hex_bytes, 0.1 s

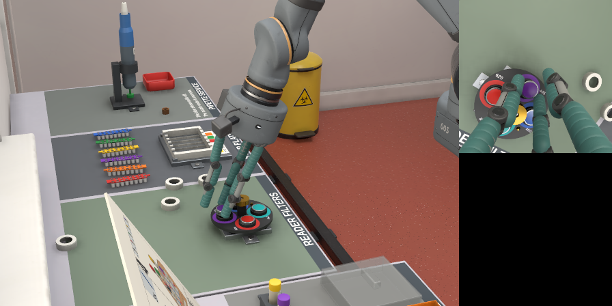R -20 591 1036, -33 94 -4, -93 -34 -13, 30. Camera 643, 0 43 90, 100 0 0

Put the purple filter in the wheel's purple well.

8037F480E800800800CAF
